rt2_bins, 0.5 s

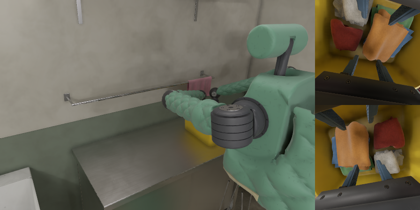R 715 -534 117, -11 9 -99, 97 -19 -12, 52. L 737 -424 118, -14 -4 -99, -97 19 13, 52. Base. Camera -270 881 948, 70 -59 -40, -64 -77 3

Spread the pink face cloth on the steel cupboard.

0 126 128 160 125 118 128 135 125 129 159 126 117 128 134 128 128 128
